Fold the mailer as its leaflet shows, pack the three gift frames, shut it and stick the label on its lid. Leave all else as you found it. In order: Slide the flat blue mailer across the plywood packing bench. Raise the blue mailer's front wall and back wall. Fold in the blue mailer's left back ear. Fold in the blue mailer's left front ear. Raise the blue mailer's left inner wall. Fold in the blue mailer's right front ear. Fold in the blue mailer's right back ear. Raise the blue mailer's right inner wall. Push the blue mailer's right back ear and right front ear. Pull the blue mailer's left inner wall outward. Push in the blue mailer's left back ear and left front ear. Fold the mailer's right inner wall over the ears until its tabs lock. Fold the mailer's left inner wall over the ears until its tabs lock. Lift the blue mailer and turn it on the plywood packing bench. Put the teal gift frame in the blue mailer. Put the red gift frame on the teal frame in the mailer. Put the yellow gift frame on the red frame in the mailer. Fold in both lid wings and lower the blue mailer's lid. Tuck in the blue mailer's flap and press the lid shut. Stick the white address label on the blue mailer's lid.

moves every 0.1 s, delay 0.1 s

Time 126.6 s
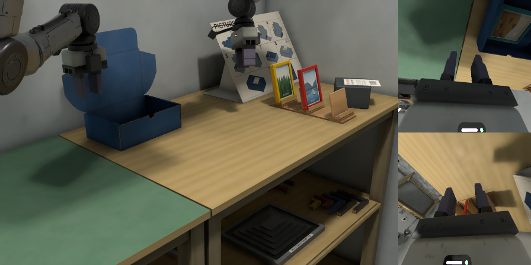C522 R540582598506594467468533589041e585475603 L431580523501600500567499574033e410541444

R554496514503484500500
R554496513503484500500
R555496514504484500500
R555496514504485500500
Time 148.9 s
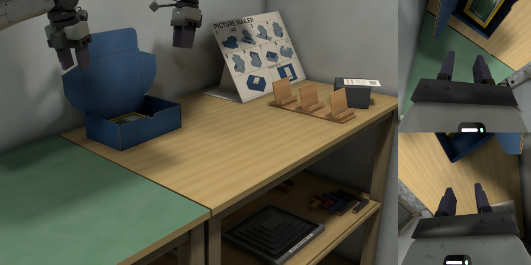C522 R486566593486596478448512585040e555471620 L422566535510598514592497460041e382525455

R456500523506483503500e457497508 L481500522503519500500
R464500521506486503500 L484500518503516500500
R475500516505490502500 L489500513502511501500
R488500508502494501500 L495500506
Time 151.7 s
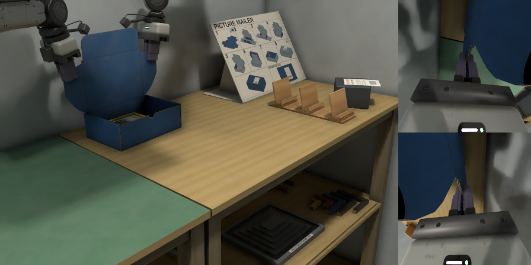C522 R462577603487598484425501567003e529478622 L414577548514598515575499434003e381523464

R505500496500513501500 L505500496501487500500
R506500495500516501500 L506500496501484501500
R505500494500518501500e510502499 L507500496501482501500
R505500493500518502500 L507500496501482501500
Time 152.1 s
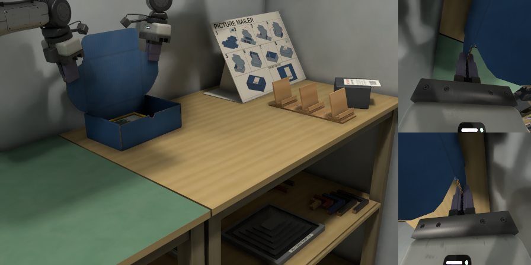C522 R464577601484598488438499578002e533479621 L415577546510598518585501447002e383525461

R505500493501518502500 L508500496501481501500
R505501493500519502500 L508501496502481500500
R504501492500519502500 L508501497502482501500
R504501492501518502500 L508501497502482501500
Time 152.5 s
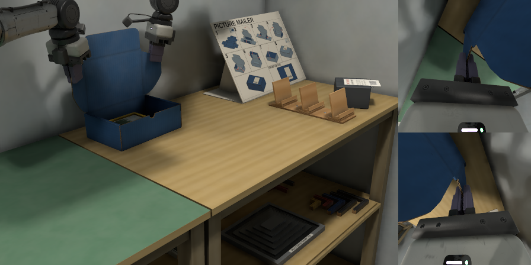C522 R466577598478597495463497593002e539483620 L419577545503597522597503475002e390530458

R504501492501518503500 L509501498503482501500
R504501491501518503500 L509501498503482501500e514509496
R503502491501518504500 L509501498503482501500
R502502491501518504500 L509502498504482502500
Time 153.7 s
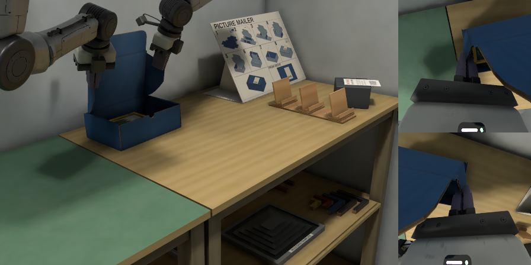C522 R469579587466592521537493593002e550499610 L430579543475592531588507548002e412541452

R501504491500516507500 L509504500507484501500
R500505491500516508500 L509504500508484501500
R501505491500516509500 L509505501509484502500e520505497
R501506491501515509500 L509505500509485502500
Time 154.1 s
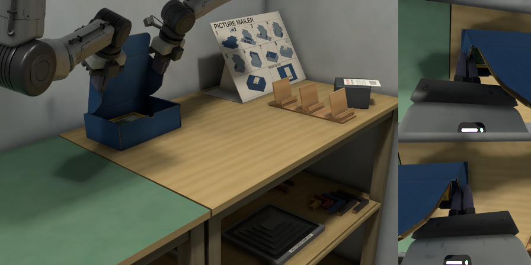C522 R470581583462587532562498579002e553508603 L434581543464587534571502570002e424545450

R502507492502512510500 L508507499509488504500
R504509492505508511500e506514486 L508509497510492506500
R507512492508504512500e508513485 L509512495511496510500
R508514492510502513500e510514482 L509514493511498512500
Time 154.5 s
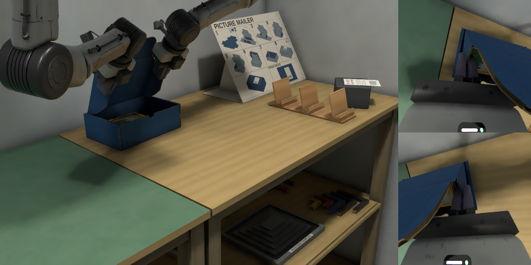C522 R471584580455578544573504569002e556514597 L437584542452578540560496580002e430546447

R508516492511501513500e510515480 L509515492512500513500
R508516493511500513500e507515480 L508516493512500513500
R506517495511500513500e504515481 L506516494511500513500
R505516496511500512500e501516481 L505516495511500513500
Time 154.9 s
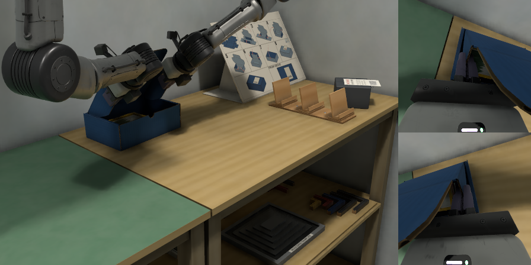C522 R474590577443561554572507569002e559519590 L440590540439561551560493580002e433546444

R504514496509500510500e499513484 L504513496509500510500
R503510497506500507500 L503509497507500507500
R502505499503500504500 L502505499
L501502500501500501500
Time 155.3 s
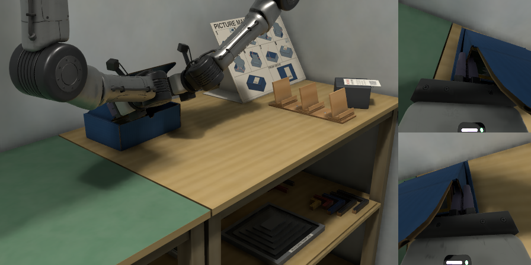C522 R475596575434543562571508570002e558525583 L442596538431543559562492578002e436546445

hold
hold
L500500500500500500520
hold
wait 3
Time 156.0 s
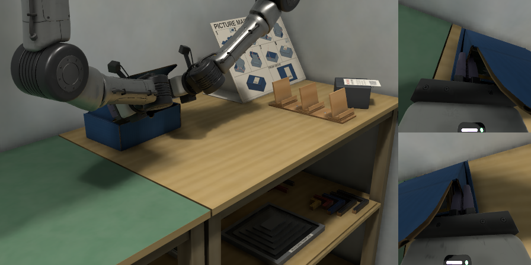C522 R476596575434542562571508570002e558525583 L442596538431542559562492578009e436546445

hold
hold
hold
L503498498
L508495494
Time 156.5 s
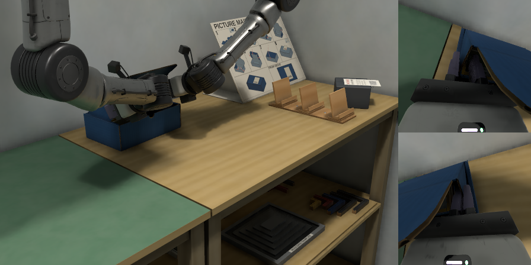C522 R476596575434542562571508570002e558525583 L442596538431542559562492578022e436546445

L513492489
L518490486
L511489485497503500500
L494490486493509500500
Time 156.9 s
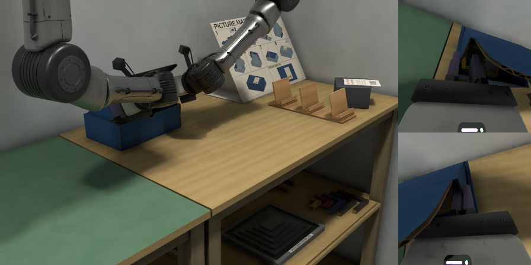C522 R476596575434542562571508570002e558525583 L448592533431543559562492578022e438546440

L478491487489513500500e463494478
L473491487488514499500e458491479
L474491489488514499500e459489482
L476492491488514500500
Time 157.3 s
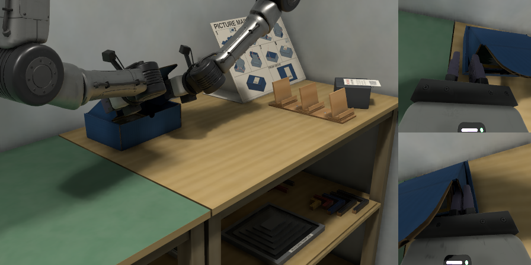C522 R476596575434542562571508570002e559525583 L441589528441551562573502568022e426543433

L477493497488514500492
L478494503488514500500
L480494511488514499500
L482495517488515499493
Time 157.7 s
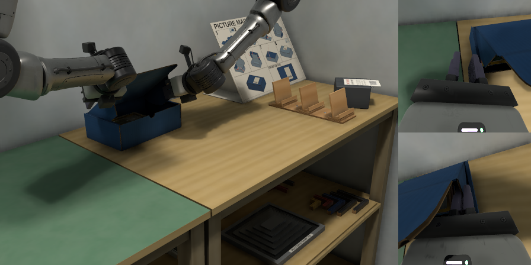C522 R476596575434542562571508570002e559525583 L432586527454562563586512550017e411538430

L482496522488515500500e468490524
L482497523488514500497e468489528
L483496524488514499500
L483496524487514499497
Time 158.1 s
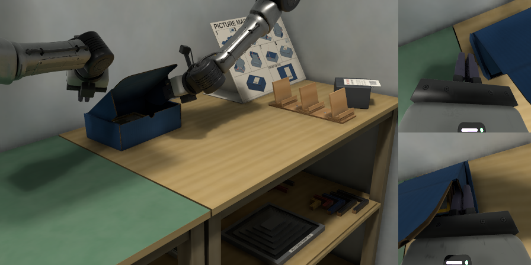C522 R476596575434542562571508570002e558525583 L424584535468573560594519528002e398534439

L485498524487514499500
L488500524488514499500
L493504523488514500500
L497507523488514500500
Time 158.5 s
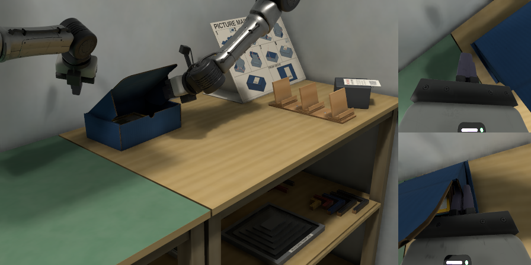C522 R476596575434542562571508570002e558525583 L418583545480584551598521504000e388529452

R500501500 L503510525487515499500
L506512525487514499500
L508514525488514499500
L509515524488514499500
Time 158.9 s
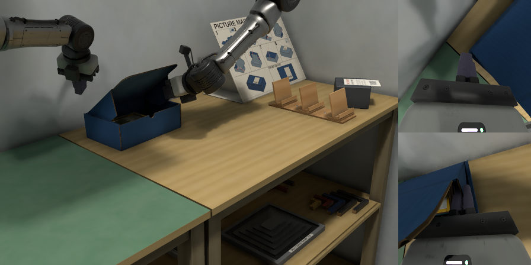C522 R476596575434542562571508570002e558525583 L419588557490593536596519477000e387525472

L509515523488514500500
L510515522488514500500
L511516521488515499500
L512517519488514499500
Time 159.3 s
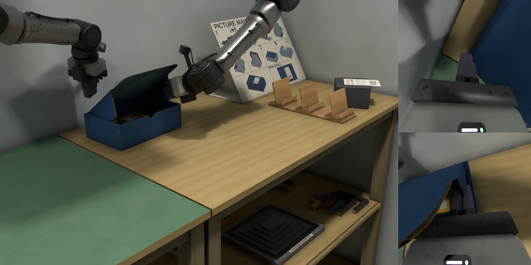C522 R476596575434542562571508570002e558525583 L423594566496597522590513457000e391524485

L514520515488513500500
L515522512489512500500
L514525509492510500500
L512528506494507500500
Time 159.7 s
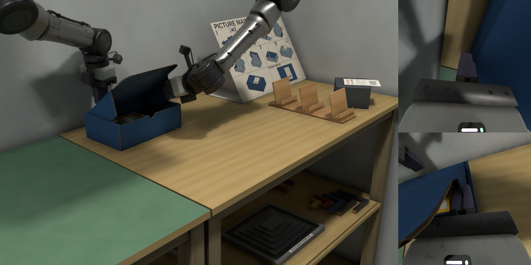C522 R476596575434542562571508570002e558525583 L428602573500600506579504439000e402522500

L509526502496504500500
L505517500499502500500
L500509499
hold
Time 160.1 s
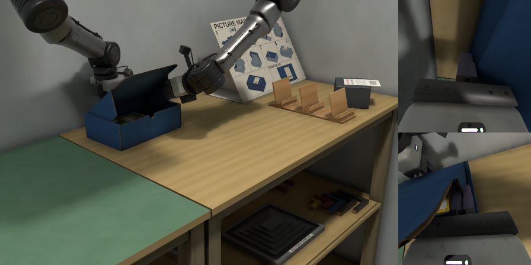C522 R476596575434542562571508570002e558525583 L432612574500600500575500433000e414523507

hold
hold
R499500500500500500520
hold
hold
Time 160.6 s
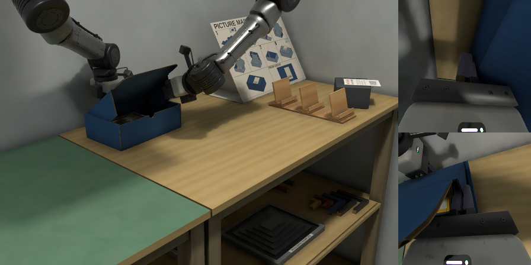C522 R476596575434542562571508570004e558525583 L432613574500600500575500433000e414523507

hold
hold
hold
R501500499
R505497495
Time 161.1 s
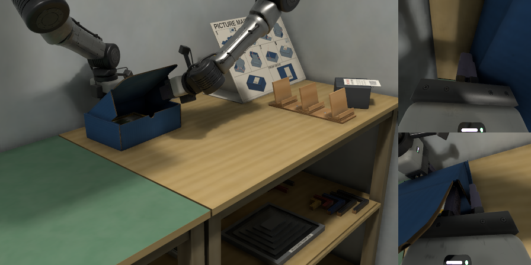C522 R475596575434542562571508570022e558525583 L432613574500600500575500433000e414523507

R510494491
R516491486
R520488482499500499500
R525485476497499496500e518491500
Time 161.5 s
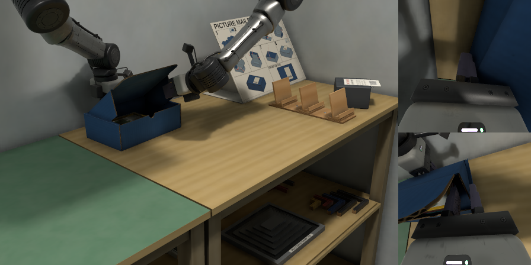C522 R479594572434542562571508570022e561524582 L432613574500600500575500433000e414523507

R528482473496499493500e519489502
R521479473495498491500e515490503
R510476475494498491492
R498472478494498491500
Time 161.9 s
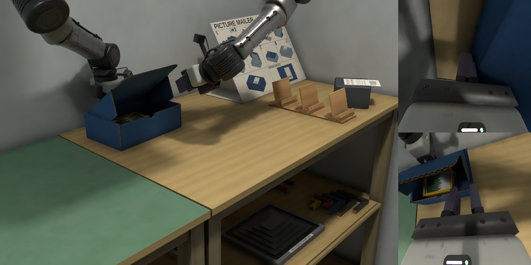C522 R490585560438553557570506571022e570519583 L432613574500600500575500433000e414523507

R488470480494498491500
R479469482495498491500
R473470482494498491500e477512501
R470474482494498491494e469516499
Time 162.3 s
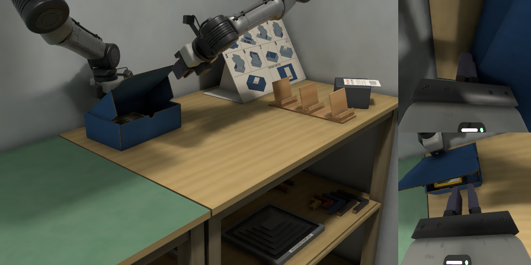C522 R485574553443564551569503573014e568520583 L432613574500600500575500433000e414523507

R469479483495498491500e465518496
R473490484496498493497
R478499487497499495500
R488502492498500497500
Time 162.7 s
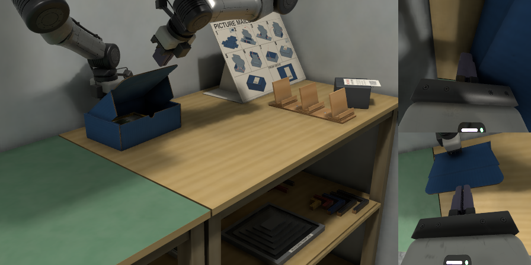C522 R473565546450575544567500574000e555527582 L432613574500600500575500433000e415523507

R496501497499500499500
hold
hold
R498507501
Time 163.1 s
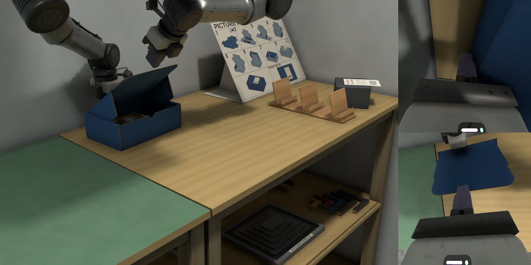C522 R470566544452577543567500575000e551530580 L432613574500600500575500434000e414523507

R496513503 L500501499
R495512504
R497509503
R500509500
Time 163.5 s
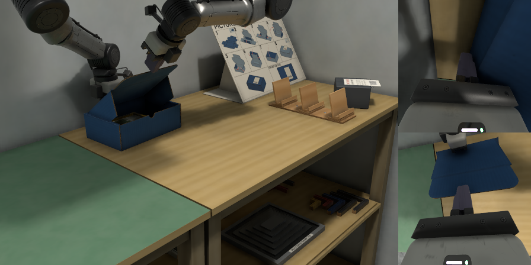C522 R468570545452577543567500575000e551530580 L432613574500600500575500434000e414523507

R503510497
R503512497e500501499
R502514497e499501499
R502516498
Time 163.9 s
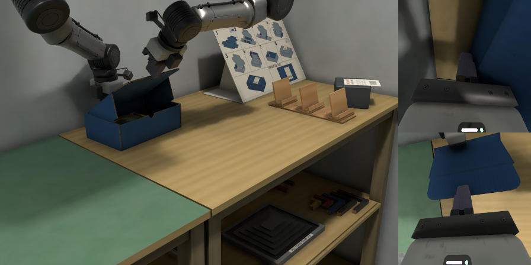C522 R469573544452577543567500575000e551530579 L432613574500600500575500434000e414523507

R502518498
R501520499
R500521500
R497523503
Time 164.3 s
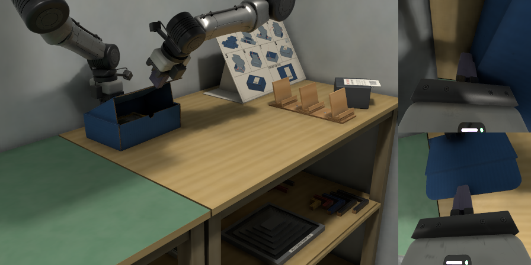C522 R471580542453577542567500575000e552531577 L432613574500600500575500434000e414523507

R494525505e494503499
R490524509e490503501
R486522512
R488517511
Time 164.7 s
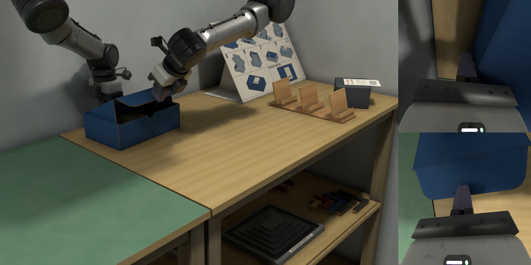C522 R471589542453577542566500575000e551532576 L431613574500600500575500434000e414523507

R490512509
R490509509
R489507510
R490505509 L503502499
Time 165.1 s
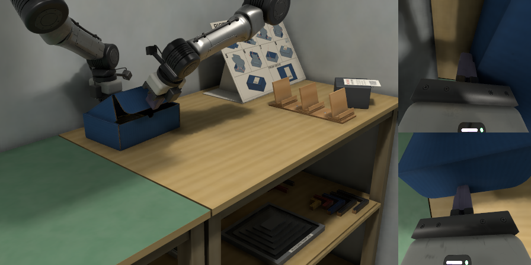C522 R467595546452577542566500575000e548533576 L431613574500600500575500434000e414523507

R491505508 L503503499
R495506505 L503506499
R498507502 L504508499
R502509499 L503510498
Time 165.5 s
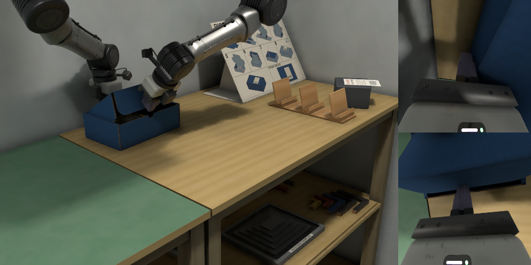C522 R464598549452577543567500575000e546533576 L431614574500600500575500433000e415523507

R503511497 L503511498
R504511497e498502497 L502512498
R504508496e498501498 L502511498
R509499493e504500498 L502510498
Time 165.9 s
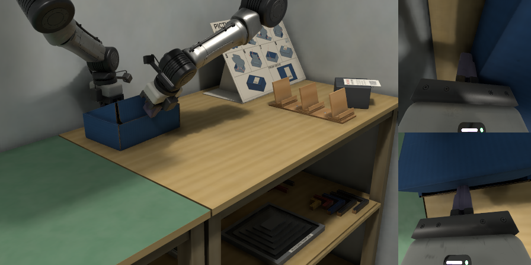C522 R466602547452577543567500575000e546534574 L432616574501600500575499434000e418523509

R512487490e510498499
R508471494e510495506
R498460501e504493512
R487464512e496493515
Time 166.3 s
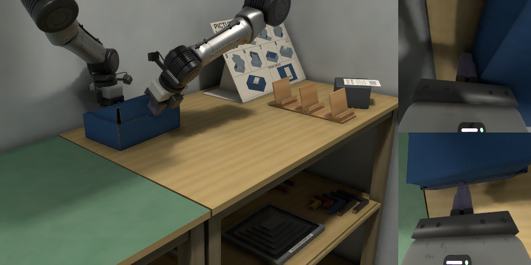C522 R469597545452577543567500575000e549533575 L432617574501600499575499434000e419523509

R480477518e489494514
R477493519
R481507516
R492519507
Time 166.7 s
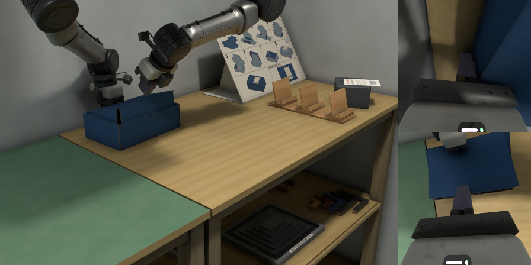C522 R461586551452577543567500575000e546531580 L432617574501600499575498433000e419523509

R500525500
R505526496e498505493
R505523496e497504494
R503517497
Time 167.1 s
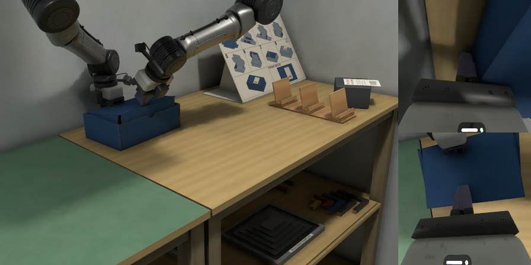C522 R459596553452577543567500575000e544533578 L432618574501600499575499434000e420524509

R502512498
R501507499
hold
hold
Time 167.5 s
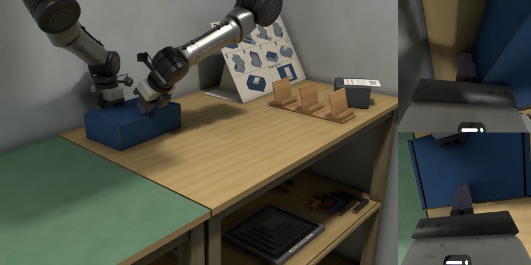C522 R460601552452577543567500575000e543534577 L432618574500600500575500433000e420524509

hold
R500495500 L498494502
R502488500 L496484503
R513480500 L497468503e468493493
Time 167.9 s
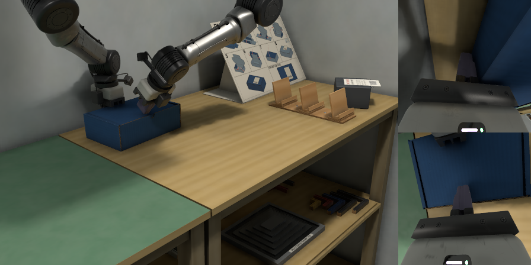C522 R461599552452577543566500575000e544533577 L432615575500600500575500433000e417523508

R525474499 L500455501e461489491
R532472498 L509451499e466489492
R533471498 L516452498
R533472498e527484510 L525456498
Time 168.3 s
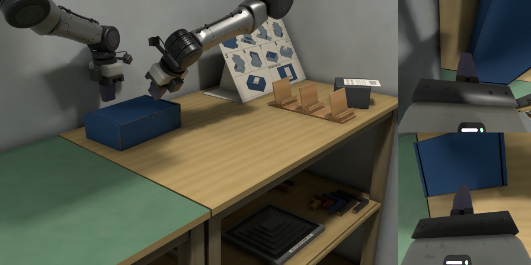C522 R472587551452577543567500575000e555528581 L434596574500600500575501433000e403519505

R531473499e525483510 L530460498
R525477500 L529469498
R519484499 L522478498
R510492499 L512488498
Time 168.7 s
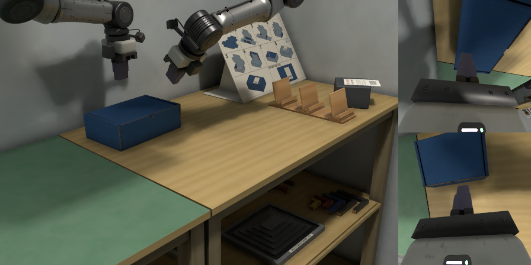C522 R483577550452577543566500575000e564522584 L445582573500600500575500434000e402517507

hold
hold
hold
B500500499
